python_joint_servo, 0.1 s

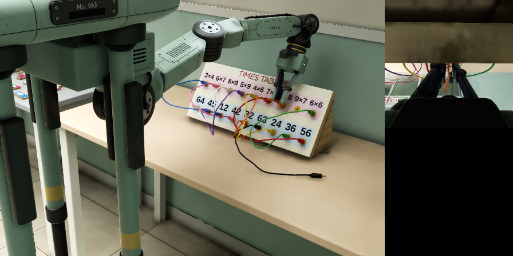R joints -11 105 105 40 -125 -116 -31, 798 -104 166, -46 -1 -89, 1 -100 0, 13. Torso joints 621. Base. Camera -420 -721 636, 71 57 -40, 64 -77 3
arm.servo_j([-0.192, 1.824, 1.833, 0.697, -2.174, -2.018, -0.542])
arm.gripper.move(0.013)
torso.move(0.621)
base.move(0.000, 0.000, 0.000)

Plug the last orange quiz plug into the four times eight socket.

arm.servo_j([-0.167, 1.812, 1.841, 0.647, -2.158, -2.022, -0.515])
arm.gripper.move(0.000)
